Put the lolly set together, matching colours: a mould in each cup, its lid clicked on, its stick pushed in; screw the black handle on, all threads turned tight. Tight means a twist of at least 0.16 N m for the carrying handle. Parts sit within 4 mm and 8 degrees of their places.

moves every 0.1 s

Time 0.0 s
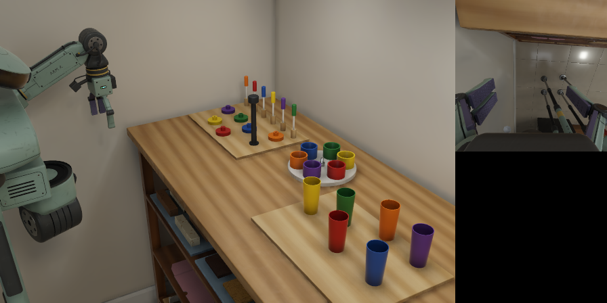C527 R399649612500600500549500413120e332629568

hold
R500498500
R500491500e500491500
R500483500e500482500
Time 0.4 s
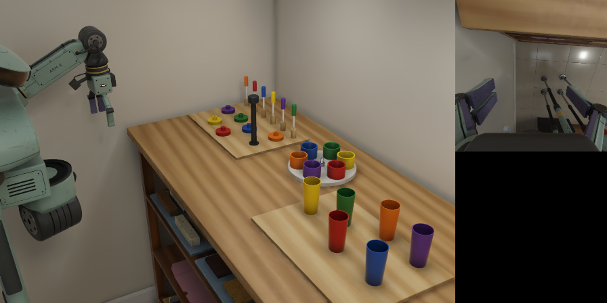C527 R399647612500600500549500413120e332628568

R500476500e500477500
R500472500e502475500
R500476500e501478500
R500479500e500479500
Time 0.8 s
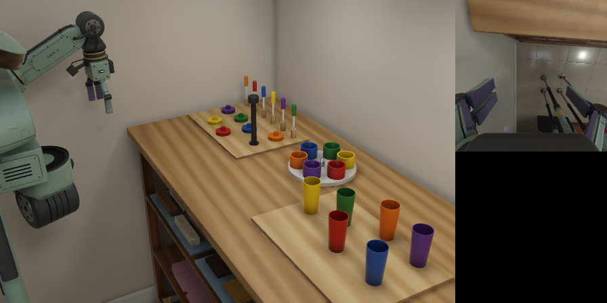C527 R399636612500600500549500413120e333619568

R500479500e500479500
R500480500e500480500
R500480500e500480500
R500484500e499482500
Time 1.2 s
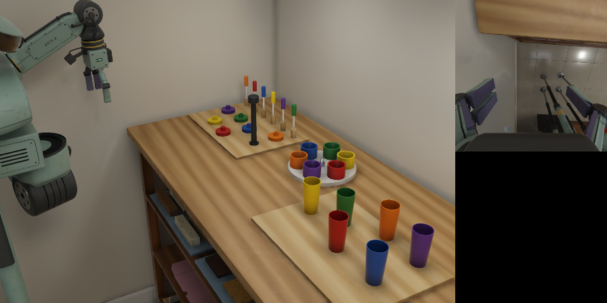C527 R399628612500600500549500413120e333610568

R500491500e498488500
R500498500
hold
hold
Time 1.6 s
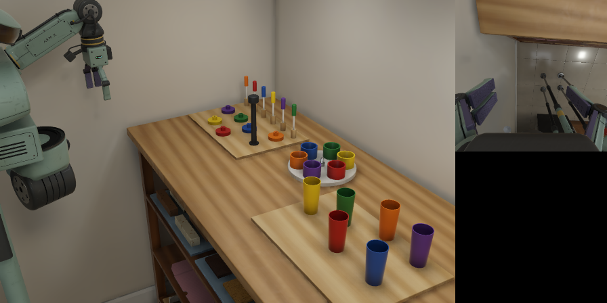C527 R399627612500600500549500413120e332607568

hold
hold
B505498499
B515495497
B529490495
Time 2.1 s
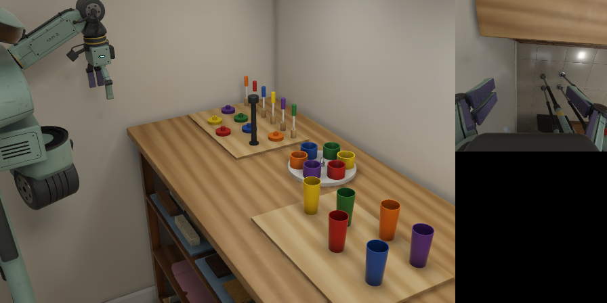C527 R403626613500600500549500413120e335607569

B541485492
B552481490
B557479489
B561478489
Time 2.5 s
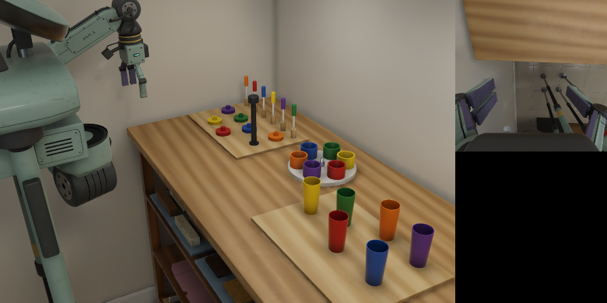C527 R430627614500600500546500411120e357607572

B562477489
B558479490
B552481490
B542485492
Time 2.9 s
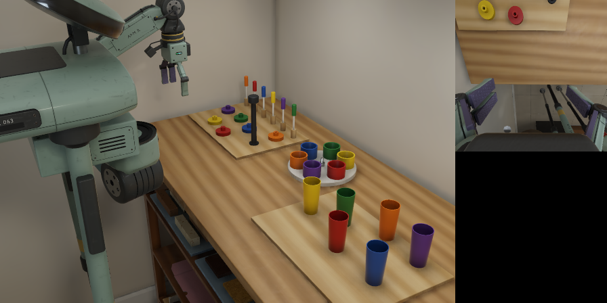C527 R459627616500600500544500410120e386607576

B531489494
B518494497
hold
hold
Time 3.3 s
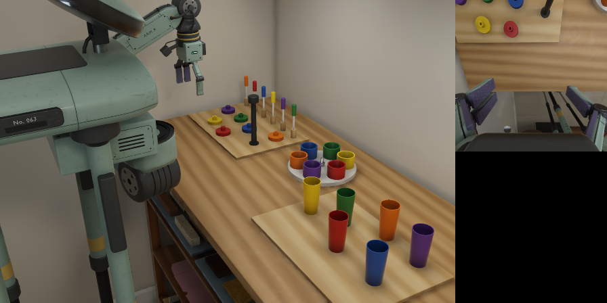C527 R467627616500600500543500410120e397607577

hold
hold
hold
hold
R500500500
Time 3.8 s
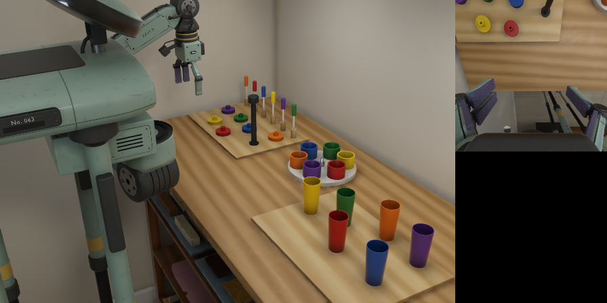C527 R466627616500600500543500410120e396607577

hold
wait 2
R506493494500497500460e502489496
R513487486500494500460e506485497
R523490474500489500460e509490502
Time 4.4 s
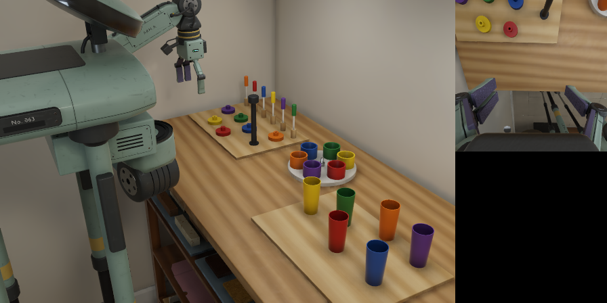C527 R469624613500600500547500412114e397604576

R532499464500485500460e510495505
R538505458500483500460e513497508
R539507457500482500461e517499512
R538507458499482500500e520499514
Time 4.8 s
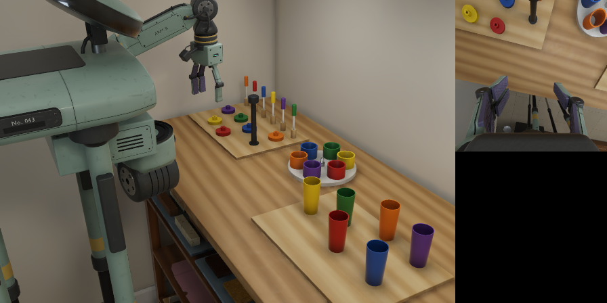C527 R482625597500600501566501425079e403602579

R538508458499482499500e523498514
R539508458499482499500e528500516
R539508457500482499500e535502519
R539507457500482500500e537499518
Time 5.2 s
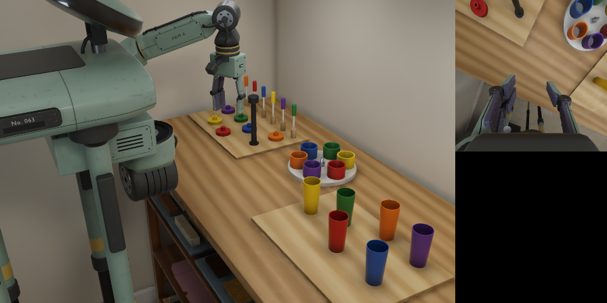C527 R497628579500600501583501444058e414601585

R539508457499482499500e542498516
R539508457499482499500e544496513
R539508458499482499500e547497511
R539507457499481500500e549493507
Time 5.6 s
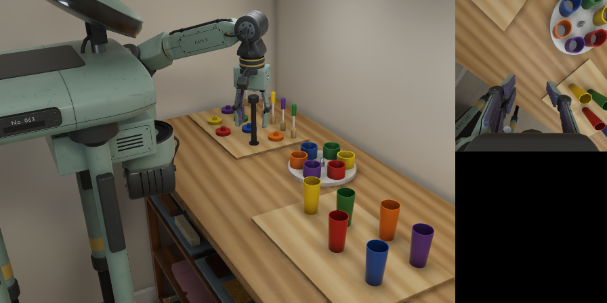C527 R513631561500600501594501467058e433600590

R538507458499482499500e546487500
R538507459500482499500e549490499
R538508458500482499500e555498500
R539509458500482499500e557502498
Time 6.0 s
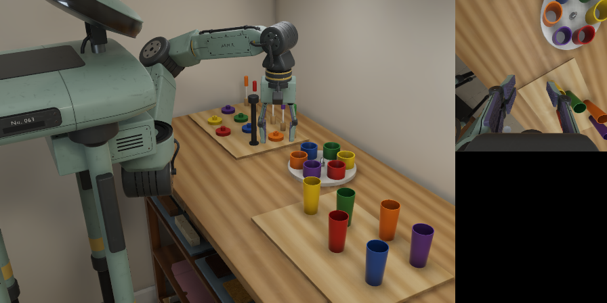C527 R527634543499600501600501492058e454596589

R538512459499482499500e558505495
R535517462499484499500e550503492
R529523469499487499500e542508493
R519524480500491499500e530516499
